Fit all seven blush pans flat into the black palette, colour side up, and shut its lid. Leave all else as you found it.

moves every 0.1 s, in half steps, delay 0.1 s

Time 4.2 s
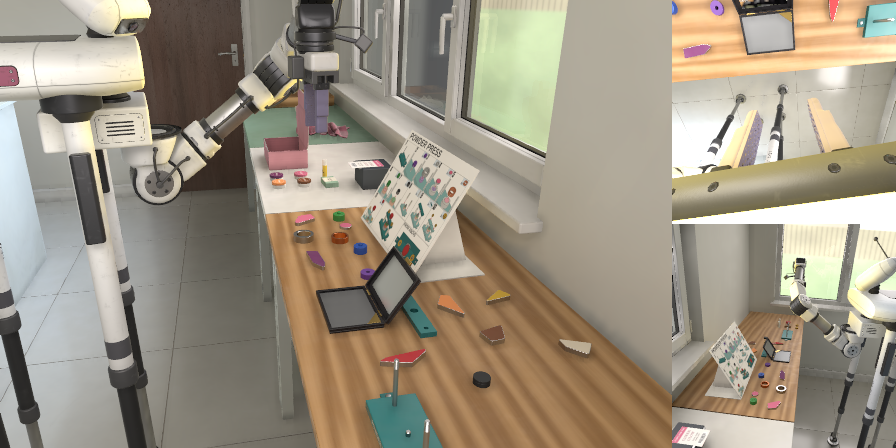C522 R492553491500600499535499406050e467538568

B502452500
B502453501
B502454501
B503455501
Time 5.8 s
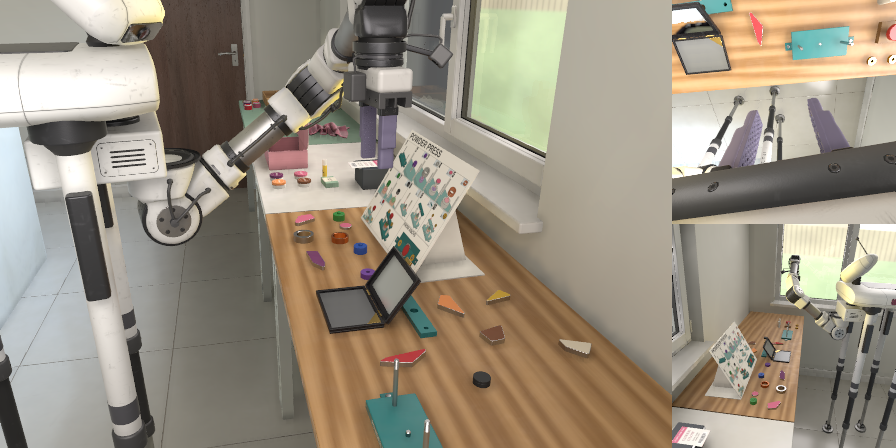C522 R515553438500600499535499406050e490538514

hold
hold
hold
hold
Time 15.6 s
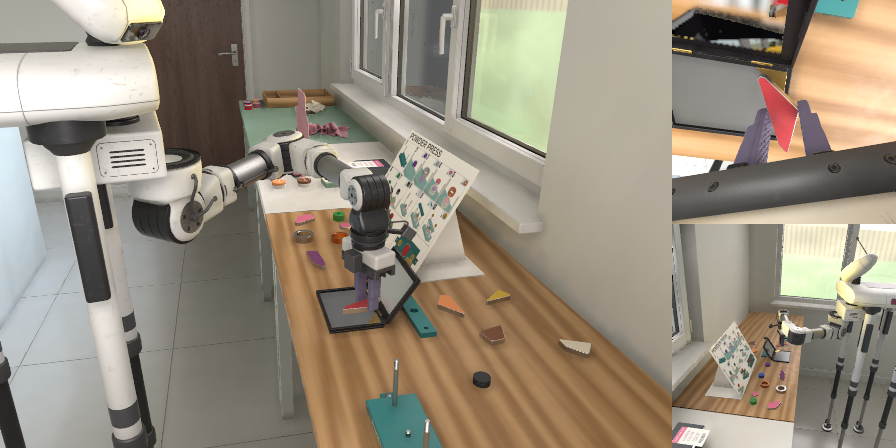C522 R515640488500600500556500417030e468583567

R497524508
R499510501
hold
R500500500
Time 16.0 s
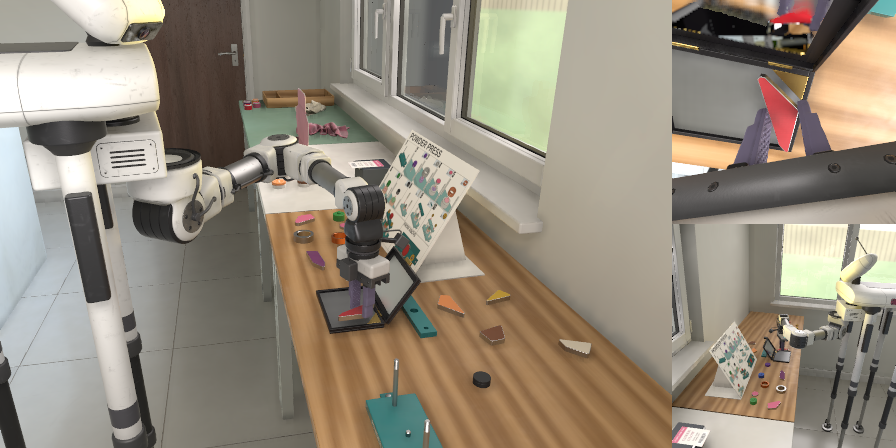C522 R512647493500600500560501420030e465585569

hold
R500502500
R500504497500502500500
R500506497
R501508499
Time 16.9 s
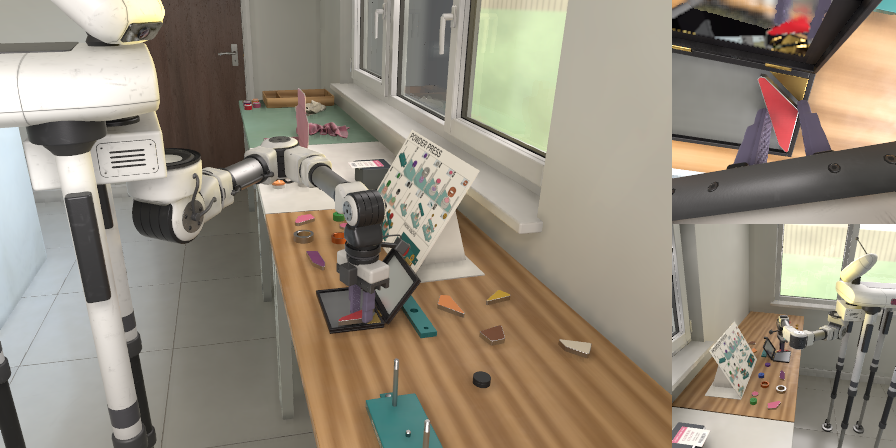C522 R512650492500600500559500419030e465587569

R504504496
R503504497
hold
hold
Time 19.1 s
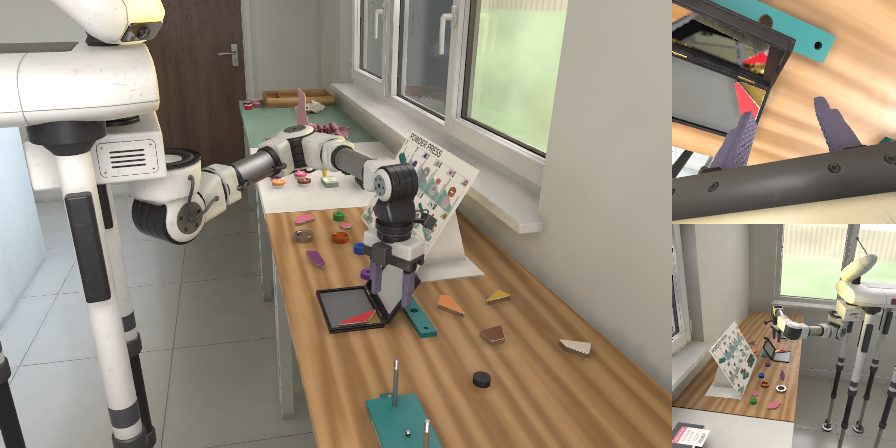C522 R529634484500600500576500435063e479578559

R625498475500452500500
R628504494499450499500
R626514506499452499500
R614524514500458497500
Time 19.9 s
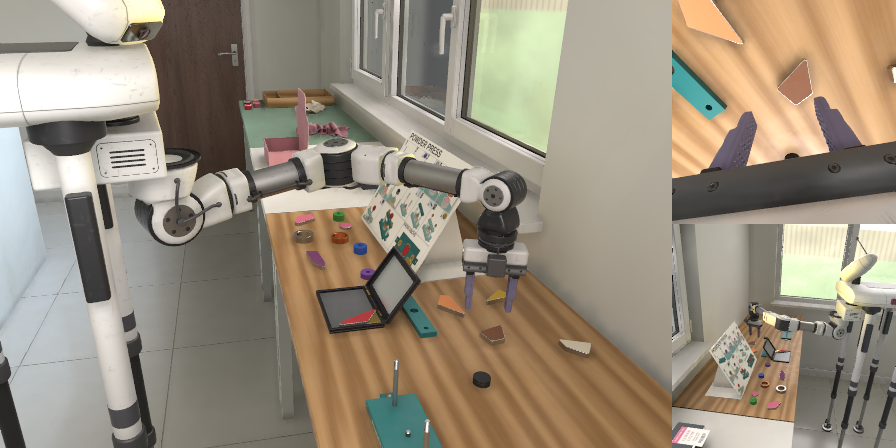C522 R573638481499600500599501487063e500580533

hold
hold
hold
R499516501
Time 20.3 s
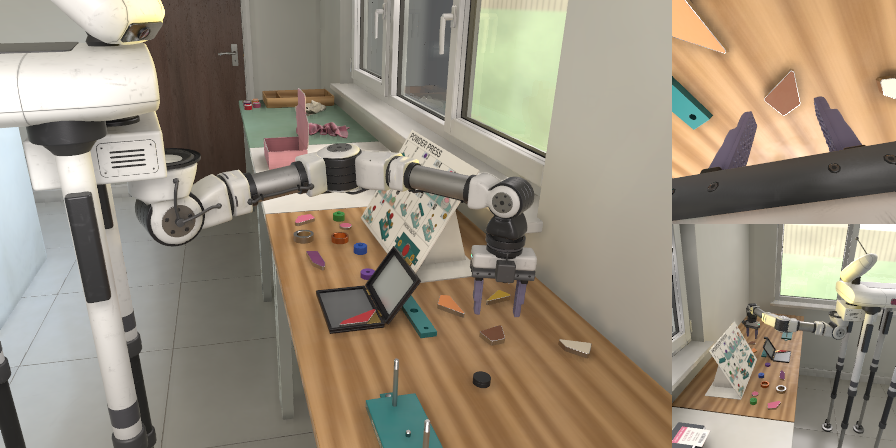C522 R576641482500600500599500488063e501582532

R496532498500498500500
R494546500
R496548498500498500500
R497540500
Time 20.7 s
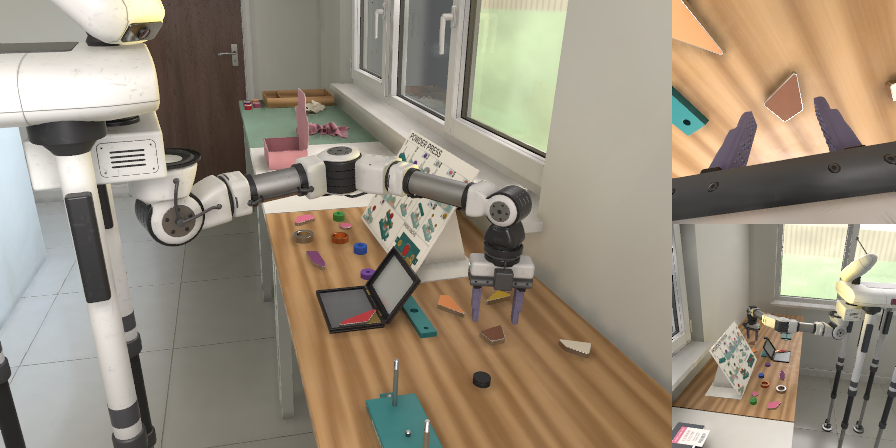C522 R576646482500600500599500489063e501584533

R500528500
R500514500
hold
hold
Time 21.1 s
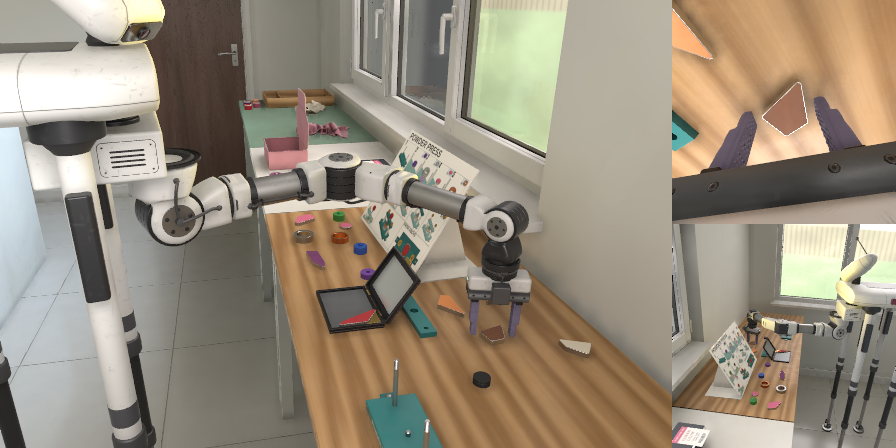C522 R576652482500600500599500489063e501587533

hold
R500498500500500500478
hold
R500500500
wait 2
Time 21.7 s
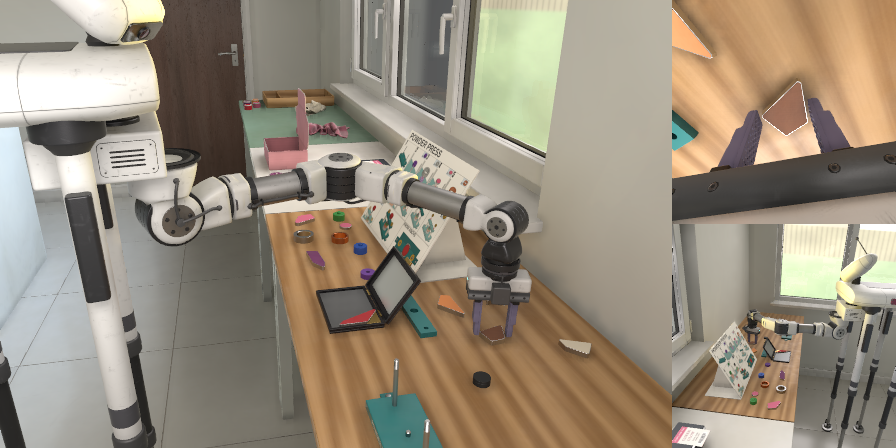C522 R575652482500600500599500489050e501587533

hold
R499490501500500500495
R494472502
R483444507
R465422518500502500500
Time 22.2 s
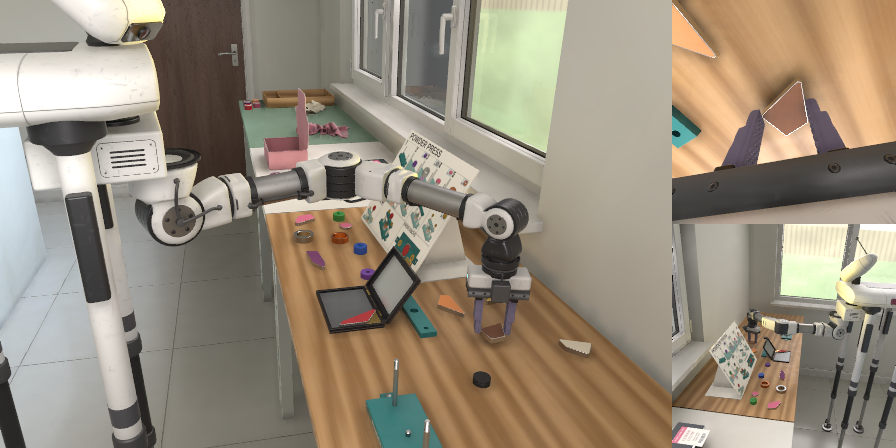C522 R575650482500600500599500489045e501586533

R443406529500506500500e463454552
R425398536500508503500e451454562
R410402543500510503500
R399412549501510501500
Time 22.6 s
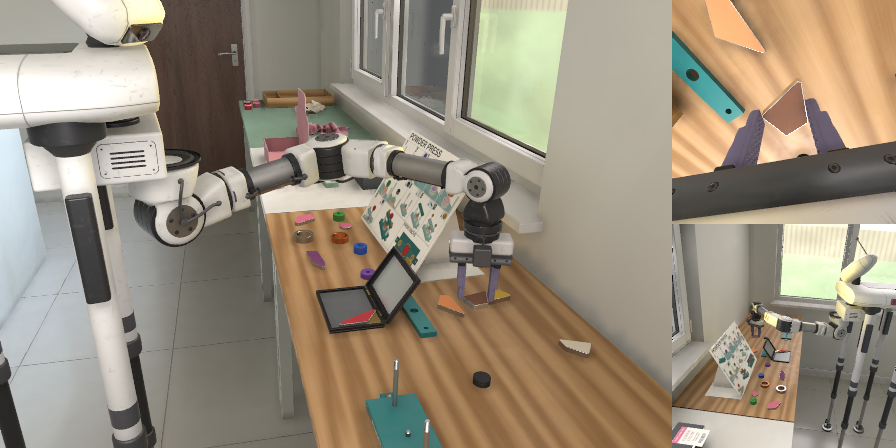C522 R565632487501600500599499486045e494577543

R388434554501510501500
R380454558500510503500
R374480560500512503500
R373502562500512503500
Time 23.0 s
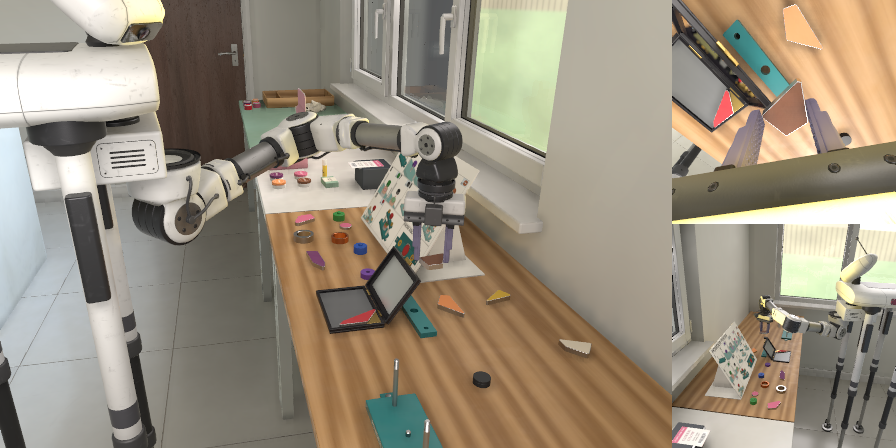C522 R543618497501600500598499479045e477569558

R377528560500510503500
R382552559500510503500
R390572554501510501500
R399588549500510500500
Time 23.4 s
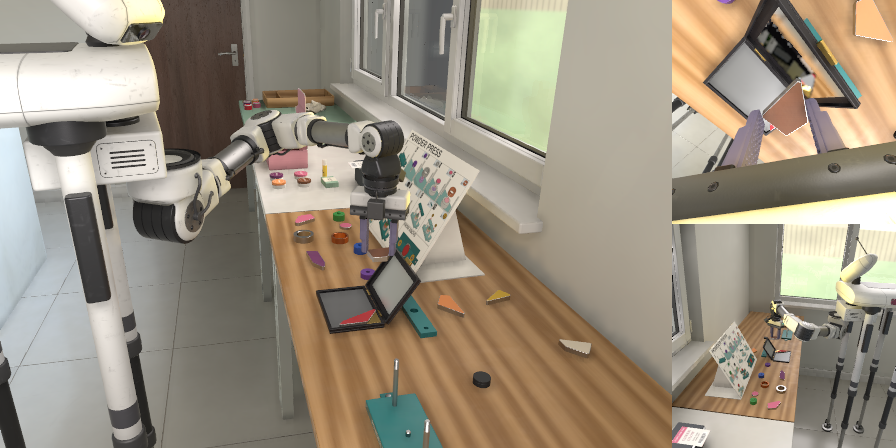C522 R521620507500600500596500473045e455573572

R413592540499508501500
R428588534499506501500
R449572524
R471552515
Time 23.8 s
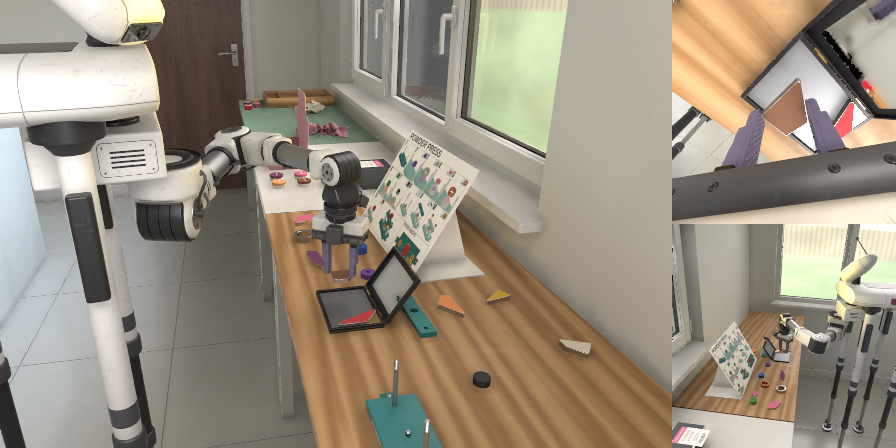C522 R500639517500600500594500466045e435584579

R487532506
hold
hold
hold
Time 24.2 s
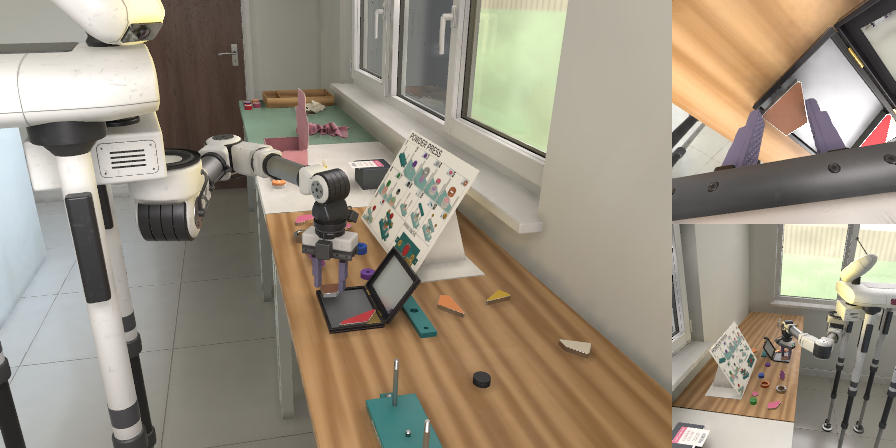C522 R496647518500600500594500466045e430588580

hold
R500500500500502500500
R499498501
R500498503
R501502501
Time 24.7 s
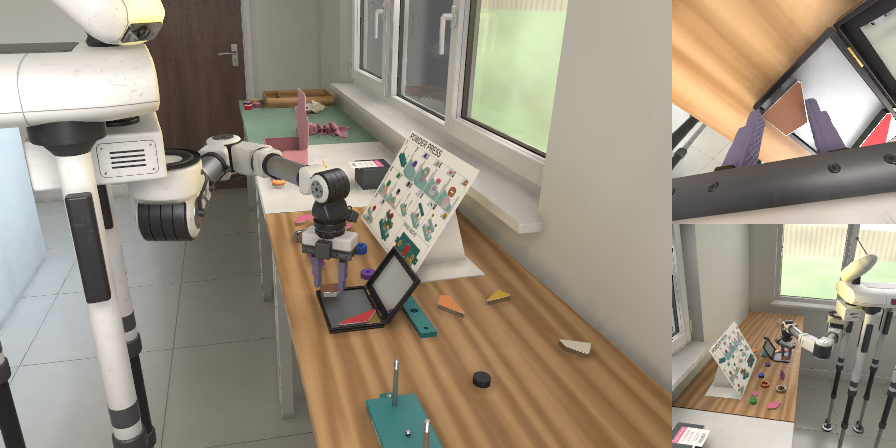C522 R495647519500600500594500465045e430588580

R501508501
R500512500
R499512501
R496510501
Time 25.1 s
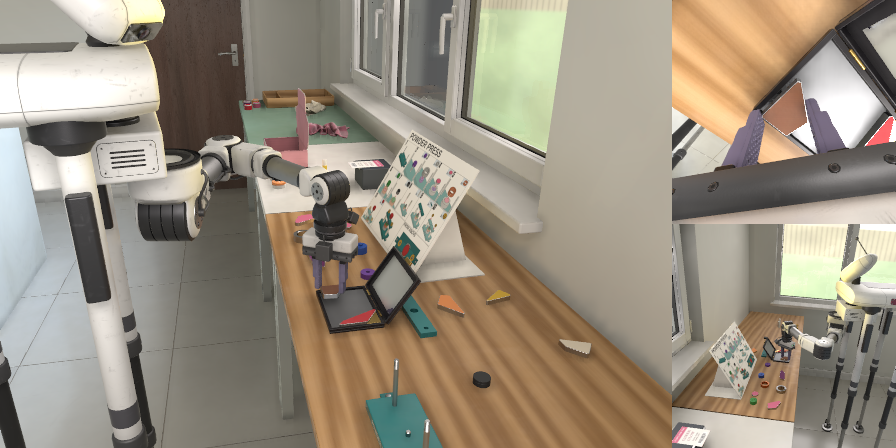C522 R496648519500600500594500465045e429588580

R494506502
R496504504
R499504501
hold
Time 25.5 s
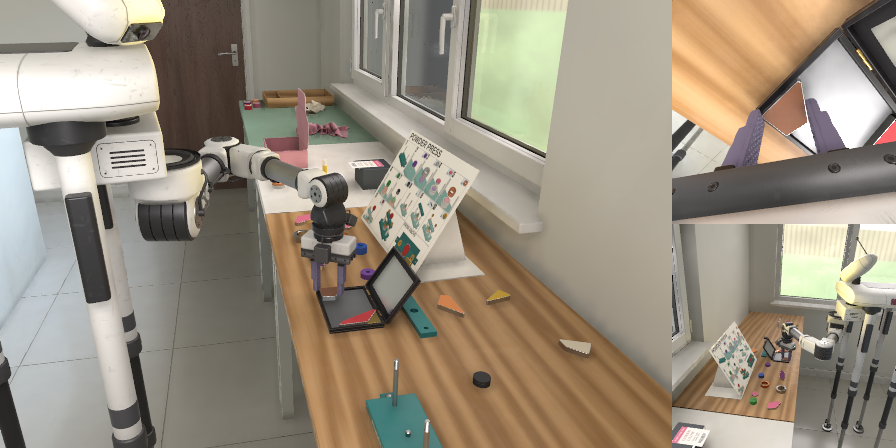C522 R495650519500600500594500465045e428589580

hold
hold
R500500500500500500510
R500500500500500500506
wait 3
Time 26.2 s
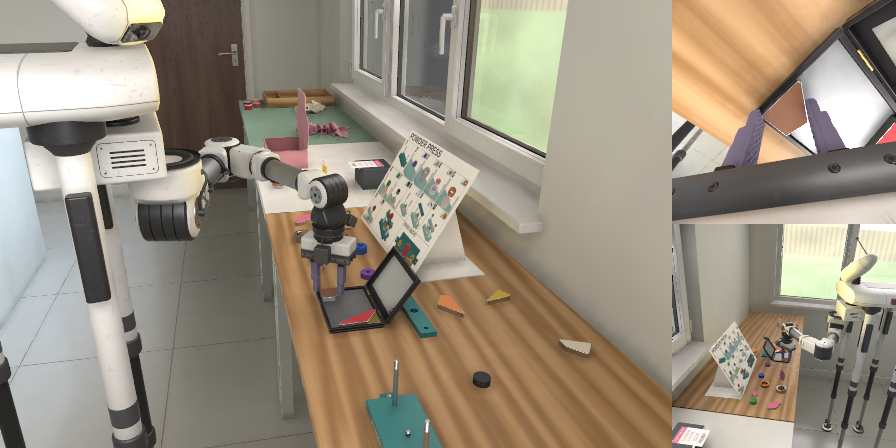C522 R495650519500600500594500465045e428589580

hold
R500496500
R500482503
R498464507500498500510
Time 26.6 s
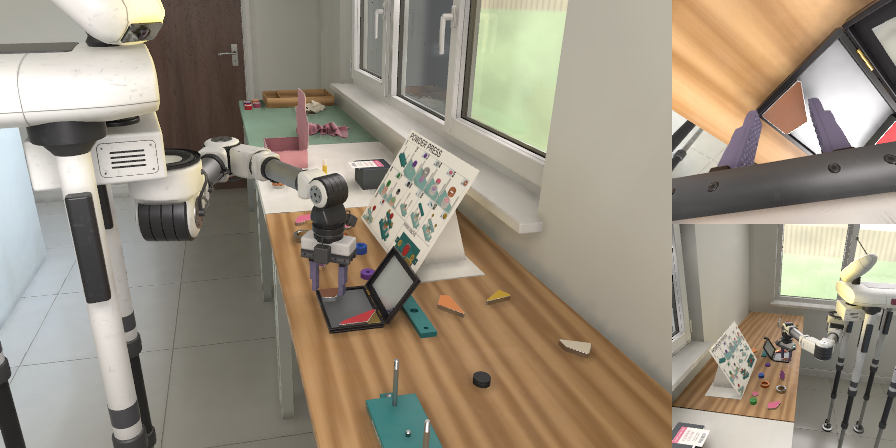C522 R495649519500600500594500465051e428589580

R494452532500488500500
R489450560500472500500
R485466585500450500500e422492499
R483486598501434501500e418498498
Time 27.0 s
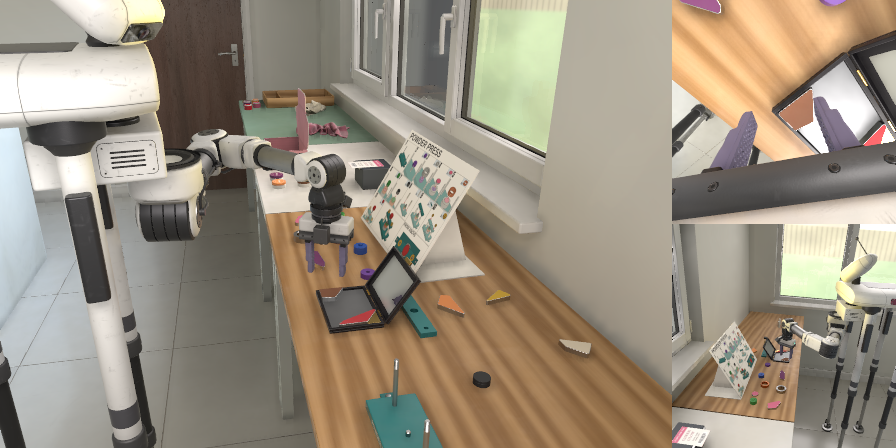C522 R493640527500600500597500477061e422585580

R482500604501426501500
R482500604500422500500
R482500601500422500500
R482502601500422500500
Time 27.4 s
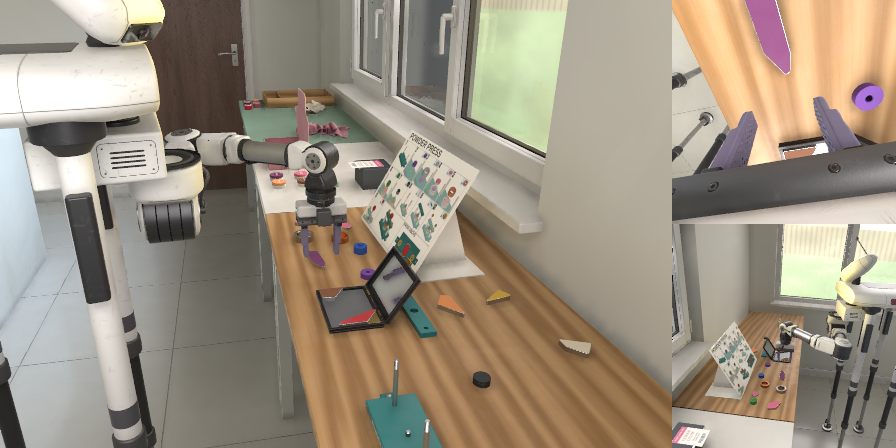C522 R489640548500600499596500530061e406584579

R484502600503422500500
R482500601503422500500
R482500601501424501500
R484502600500424500500
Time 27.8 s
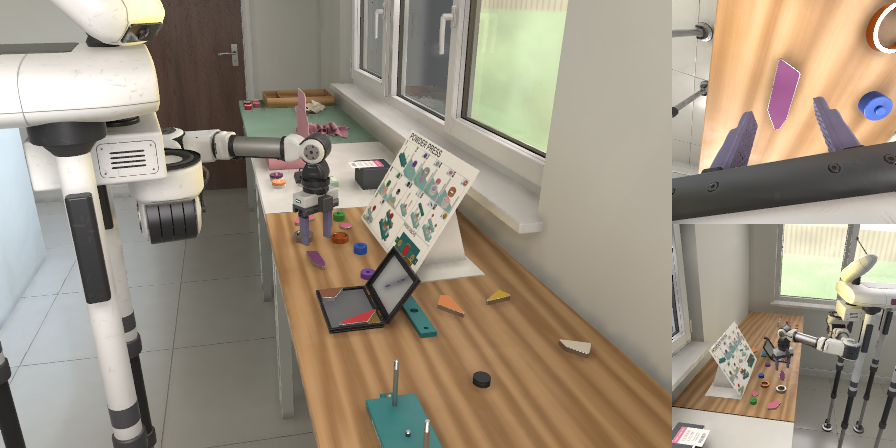C522 R485640569500600500566500575061e396583577

R484502600501422499500e482504495
R484500600501422499500
R482500601500422500500
R484500600500424500500
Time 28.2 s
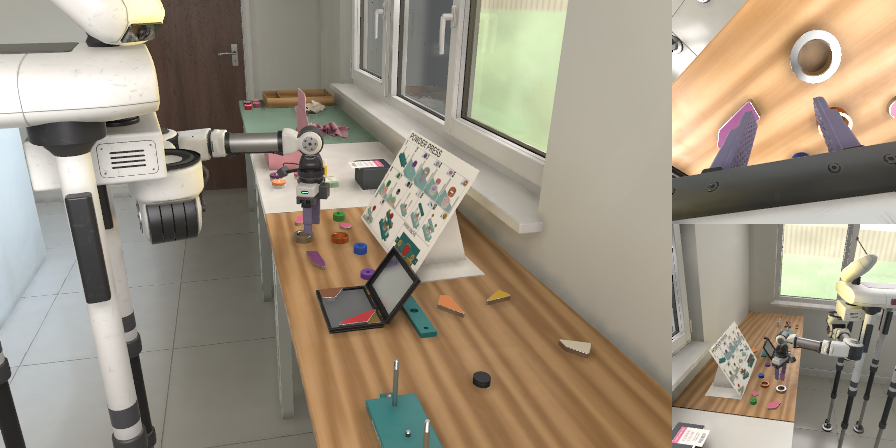C522 R482640587500600500523500597061e392583575

R483500598501424501500
R484500600501424501500
R482500604501424499500
R484502605501428499500
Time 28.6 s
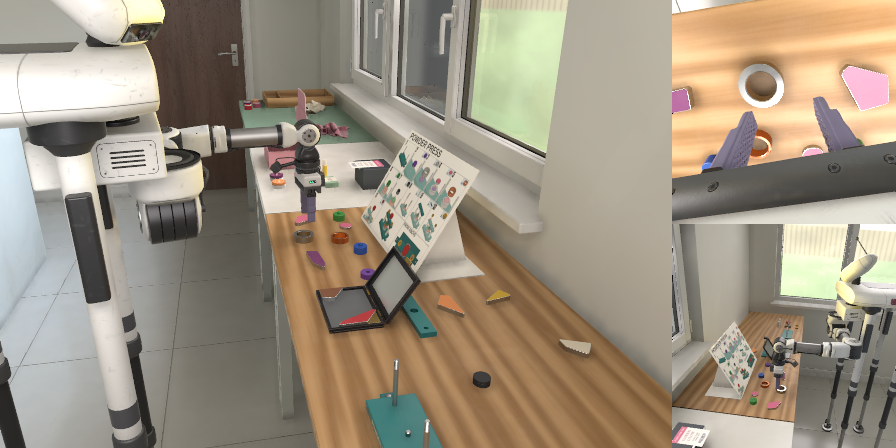C522 R477640610500600499463501593061e394582576

R484502600500444500500
R486502590501462501500
R489500569503480500500
R494500545
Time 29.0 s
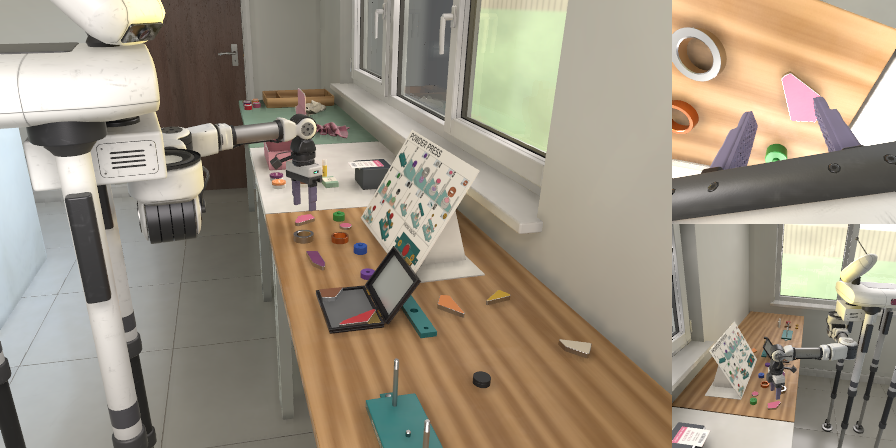C522 R474641627500600499434501575061e399583577

R497500521
hold
hold
hold
R500516503500502500500
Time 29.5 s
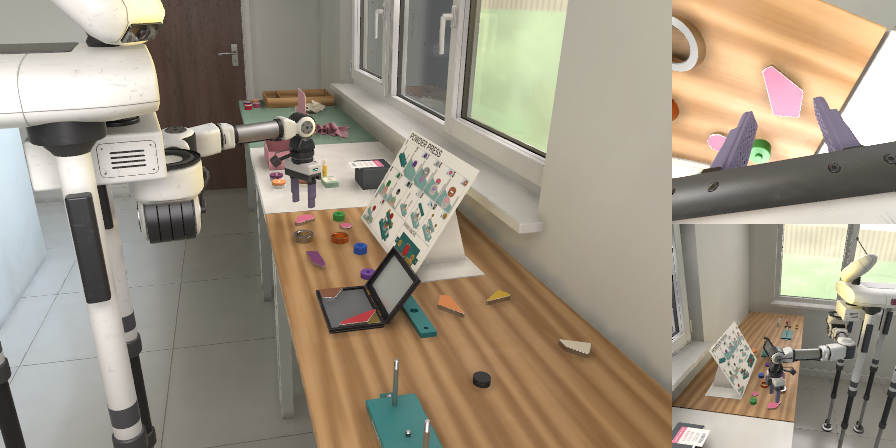C522 R473641633500600500431500573061e401583578

R498532504500504500500
R497546503500506500500
R497546503
R499538501500502500500
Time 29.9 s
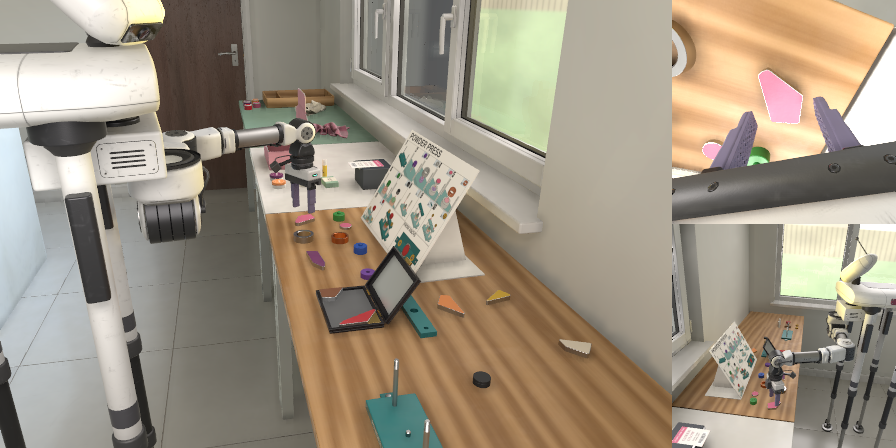C522 R472646634500600500433500574061e401585578

R500526500
R500512500
hold
hold
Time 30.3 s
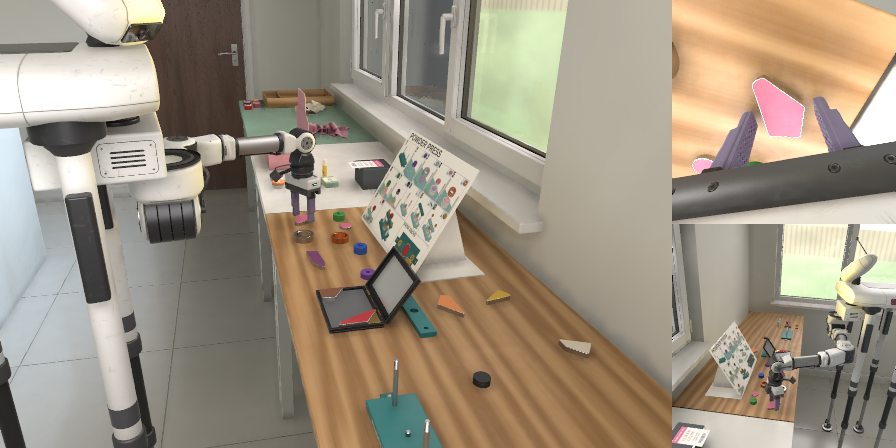C522 R472652634500600500434500575061e401588578

R500500500500500500479
hold
hold
hold
hold
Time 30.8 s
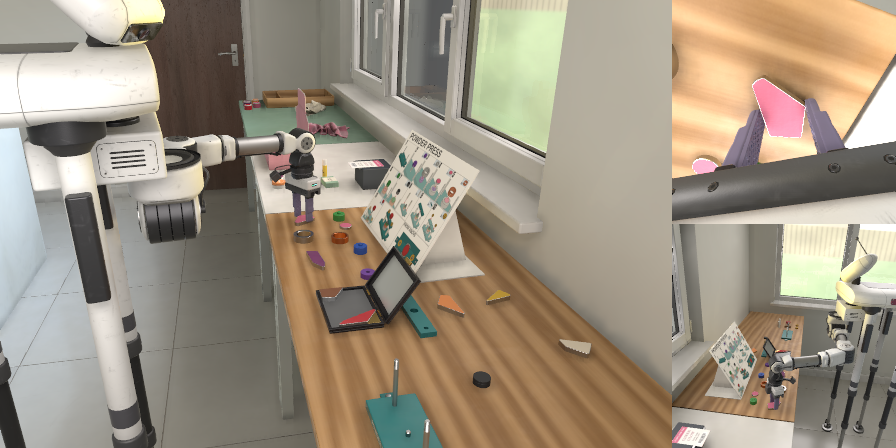C522 R472652634500600500434500575045e401588578

hold
R500496500500500500495
R500480497
R502458490
R509438465500502500500e489476496
R518434436500504500500
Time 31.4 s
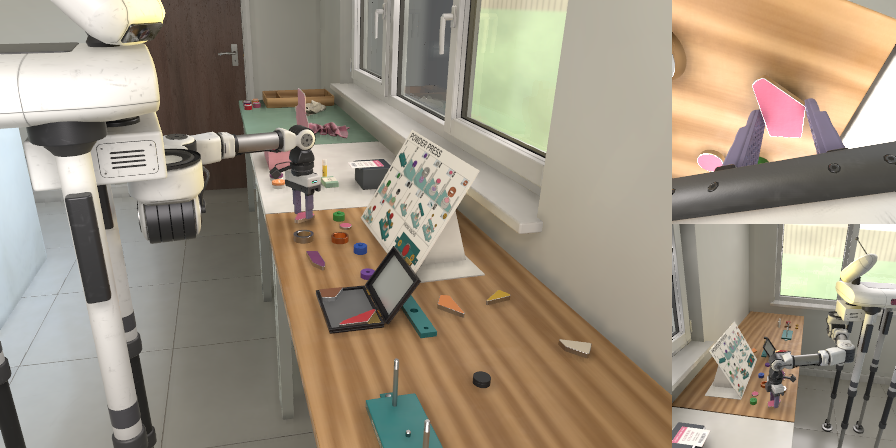C522 R472648633500600500434500575045e401586578

R529450403500506500500
R534470379499506501500
R538490365499508501500
R538498362499508501500
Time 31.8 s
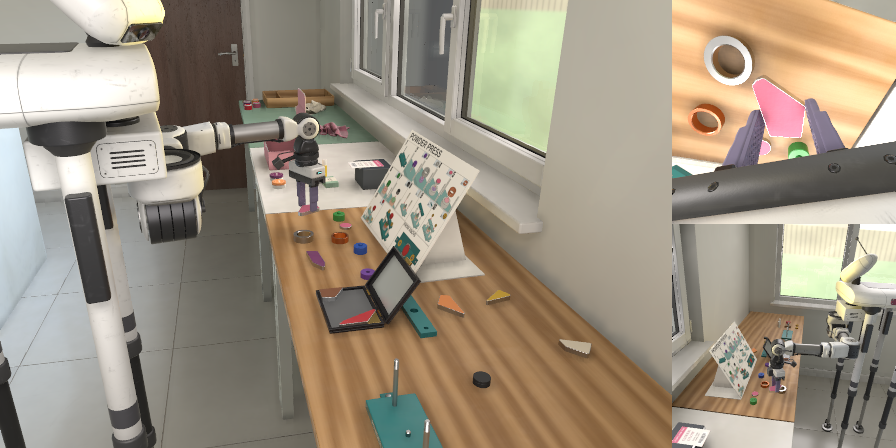C522 R478638616500600501436499577045e396581576

R538502362497508500500
R538502362497508500500
R540502361497508500500
R540500361499508501500e538498509
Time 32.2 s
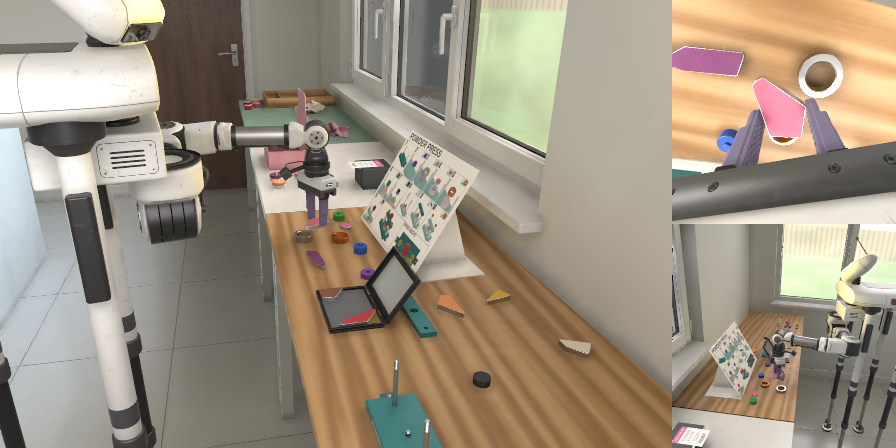C522 R486637588500600500441500581045e397579576

R538500362500508500500
R540502364500508500500
R540500364500508500500
R540502364499510501500
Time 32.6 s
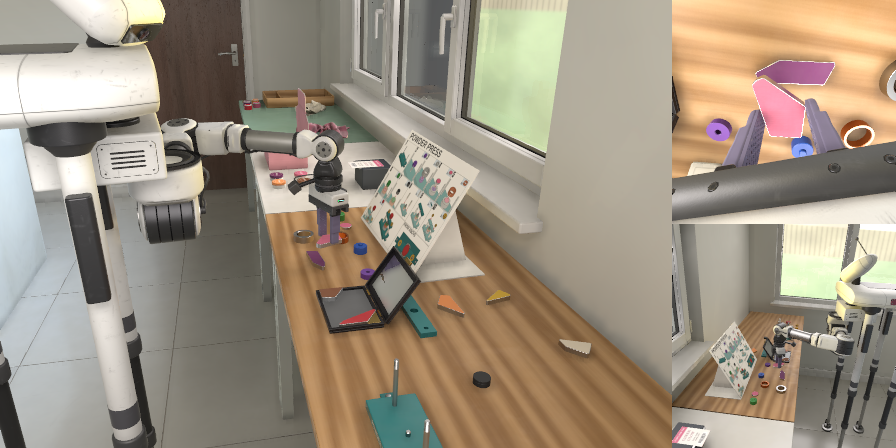C522 R493637564500600501445499584045e406578578

R540504364497510500500
R538508368497508500500e605498498
R533522386500504500500e600506495
R527536410500502500500e587516493
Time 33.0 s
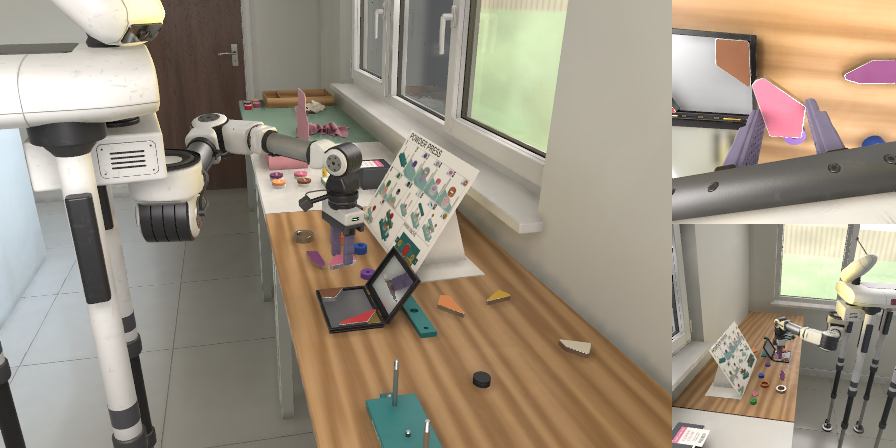C522 R503638533500600500451500587045e426575579

R516540446e554518495
R507534475
R502522493
hold
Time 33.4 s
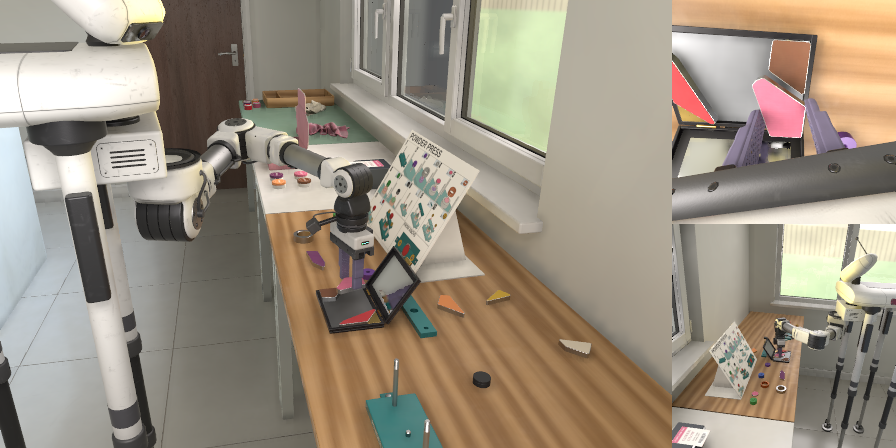C522 R507645520499600500452500588045e439578578

hold
hold
R500500500500502500500
R501502501500504500500
R501504501500504500500
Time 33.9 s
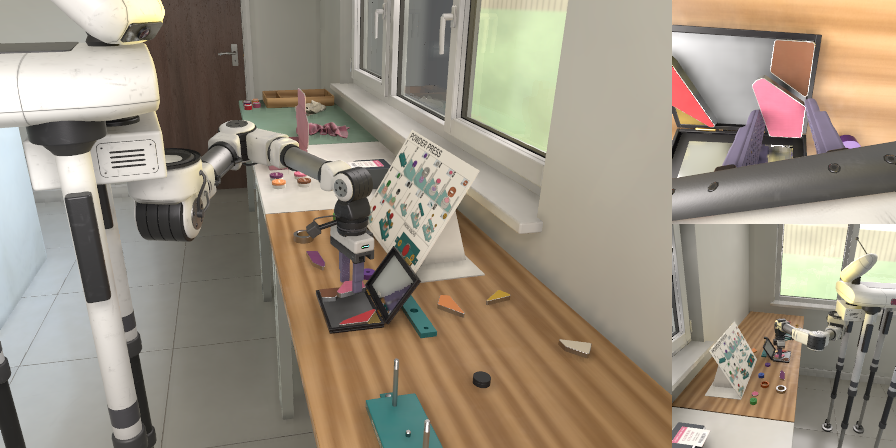C522 R507646519500600500452500588045e439579578

R501508501
R500510500
R500512500
R501510501
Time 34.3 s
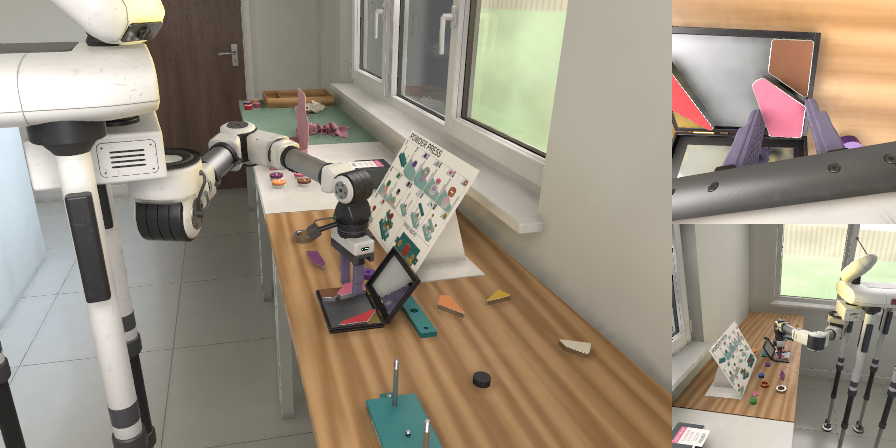C522 R507648520500600500454500589045e439580578

R502506506
R502502506
R501500504
hold
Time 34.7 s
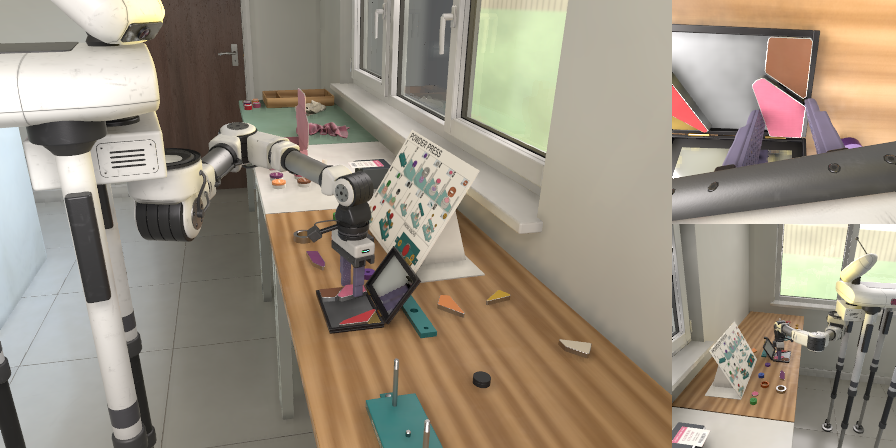C522 R507649520500600500454500589045e439580578

R501500501
hold
R501500501501502499510
R501500501501502499506
R500500500500500500500
hold
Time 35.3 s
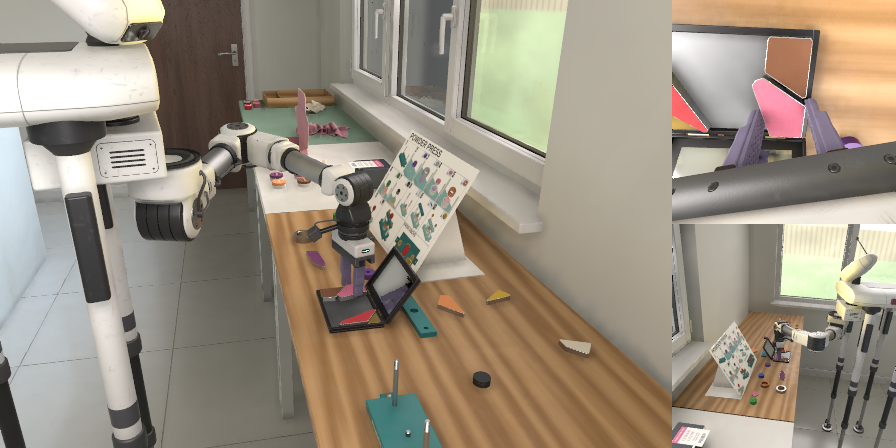C522 R508649521500600500454500589045e439580578

hold
R500500500
R500492500
R503476500
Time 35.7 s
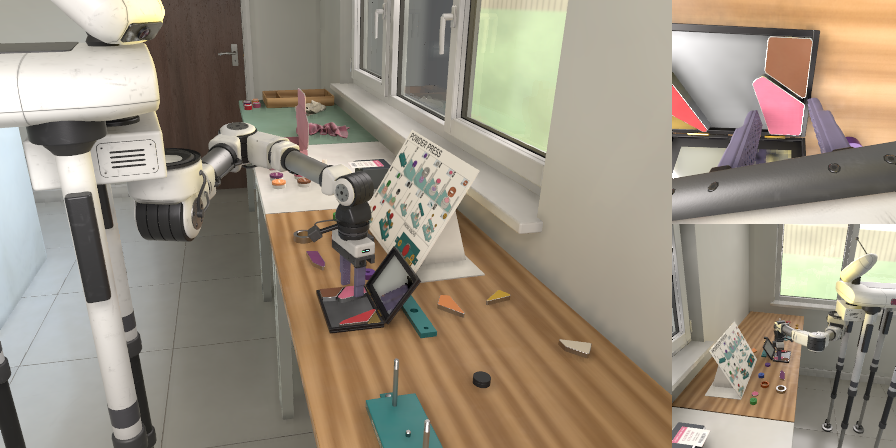C522 R508649521500600500454500589051e439580578

R507452502500510500505
R517428504500528500500
R529414506500546500500
R542408508500560500500
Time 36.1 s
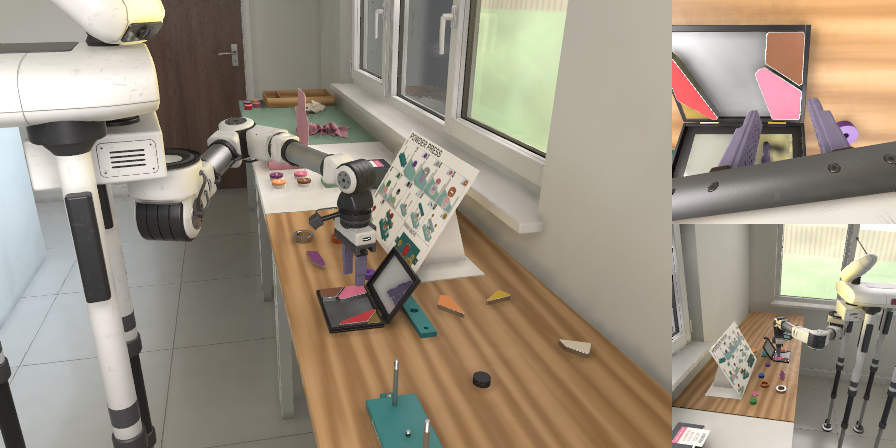C522 R509641521500600500461500592051e439576578

R554412513500570500500
R570424516500574500500
R584444519499574499500
R596466522499574499500
